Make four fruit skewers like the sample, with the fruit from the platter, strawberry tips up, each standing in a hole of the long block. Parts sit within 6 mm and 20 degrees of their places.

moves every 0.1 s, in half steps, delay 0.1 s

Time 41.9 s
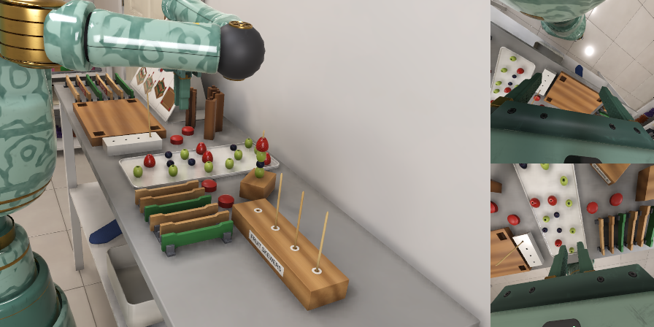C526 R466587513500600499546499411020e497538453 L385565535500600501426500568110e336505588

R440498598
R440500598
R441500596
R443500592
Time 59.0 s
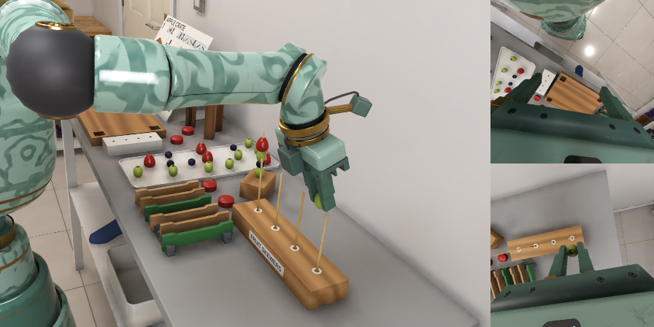C526 R537587406533593517546500411020e455529364 L385565535501600501426500568110e336505588

hold
R500502500
hold
R498502499
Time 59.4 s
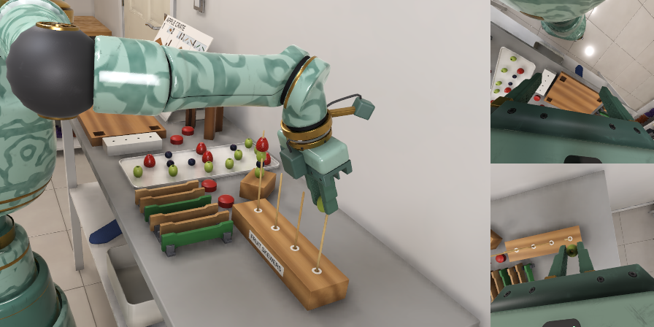C526 R537588406534593517546500411020e455529364 L385565535501600501426500568110e336505588

hold
hold
R500500500
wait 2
R504500509
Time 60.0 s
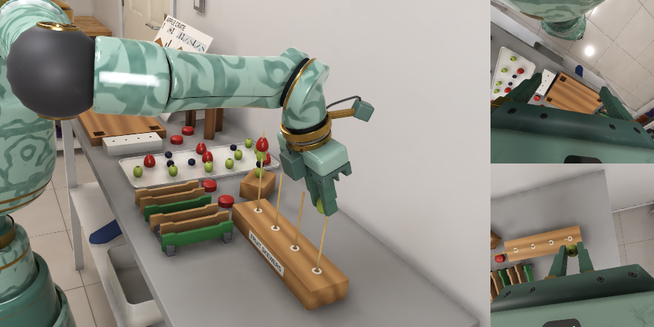C526 R537588406534593517546500411020e455529364 L385565535501600501426500568110e336505588

R511500519
R514502525
R514504525500498500500
R510506516
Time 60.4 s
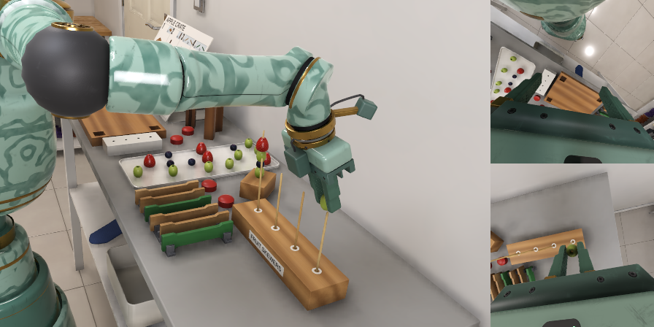C526 R540589410533593517546500411020e459530366 L385565535501600501426500568110e336505588

R506508510
R503510504
R499514502
R498518499
